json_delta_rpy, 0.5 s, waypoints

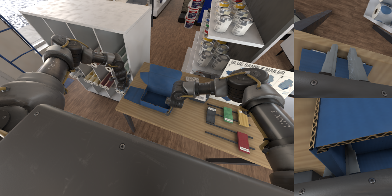R 516 -52 26, 45 -3 -89, 5 100 0, 9. L 526 351 12, 0 0 -100, 100 2 0, 20. Base. Camera 110 22 684, 51 17 -85, 31 -95 0

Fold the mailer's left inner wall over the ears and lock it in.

{"right": {"position": {"x": 5.5, "y": -0.9, "z": -14.8}, "rotation": {"roll": -0.1, "pitch": -3.3, "yaw": -0.2}, "grip": 0.08}, "left": {"position": {"x": 3.7, "y": -10.1, "z": -0.1}, "rotation": {"roll": 0.2, "pitch": 3.9, "yaw": -0.1}}}
